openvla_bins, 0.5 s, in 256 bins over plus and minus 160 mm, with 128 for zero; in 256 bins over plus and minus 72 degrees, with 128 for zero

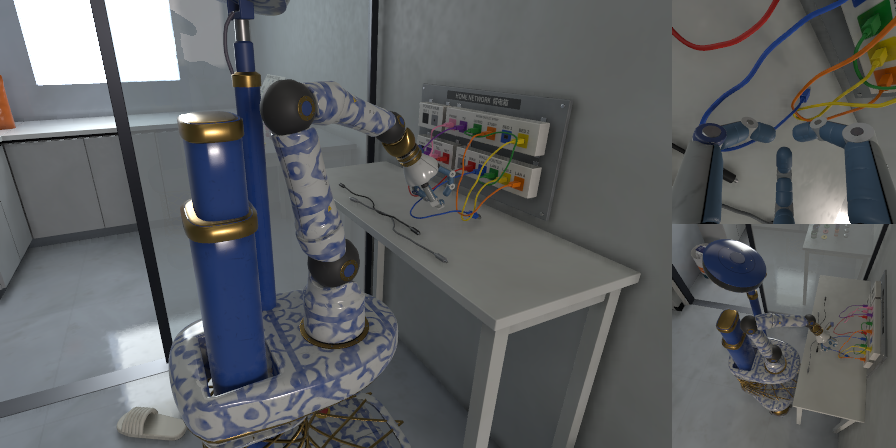R 277 -63 1085, 61 65 46, 61 -2 -79, 22, tips 0 -19 132, 17 9 133, -16 10 133. Base. Camera 443, -1 -92 -39

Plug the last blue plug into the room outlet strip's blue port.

135 131 131 128 127 128 41 128 128 128 128 128 128 128 128 128 128 128 128
